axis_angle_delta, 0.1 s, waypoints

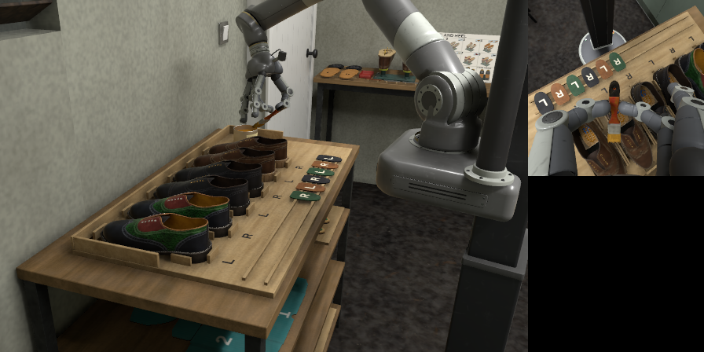R 575 -140 237, -43 24 -87, 39 92 6, 12, tips 0 -21 158, 30 94 177, 0 14 160, -30 96 176. Base. Camera -135 1151 641, 46 -80 -39, -86 -50 2

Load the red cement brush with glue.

position: 1.6 -17.2 -0.1; rotation: -0.11 -0.67 0.74 25.1; gripper: 0.0; thumb: 0.0 0.4 -0.2; middle: 0.0 -0.5 -0.3; ring: 0.0 0.1 0.0
base: 0.1 0.0 0.0
